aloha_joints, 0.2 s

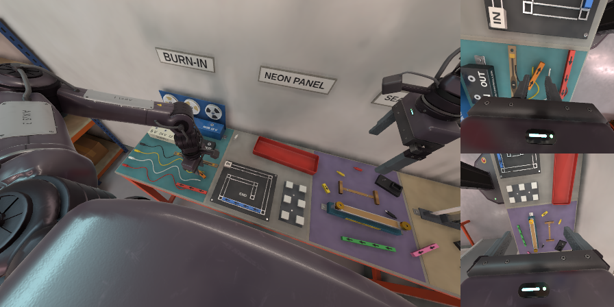R joints 151 41 -135 111 -77 39 -124, 443 -238 1171, 0 0 -100, 100 0 0, 110. L joints 97 62 -122 121 -65 -11 -123, 360 259 881, 0 -1 -100, -100 -3 0, 32. Torso joints 777. Base. Camera 121 25 1474, 51 19 -84, 35 -94 0
[1.689, 1.089, -2.138, 2.119, -1.138, -0.184, -2.141, 0.29, 2.634, 0.719, -2.358, 1.932, -1.337, 0.686, -2.157, 1.00, 0.777, 0.000, 0.000, 0.000]

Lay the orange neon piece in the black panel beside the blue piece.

[1.691, 1.109, -2.139, 2.102, -1.140, -0.174, -2.467, 0.29, 2.636, 0.718, -2.358, 1.931, -1.338, 0.687, -2.158, 1.00, 0.776, 0.000, 0.000, 0.000]
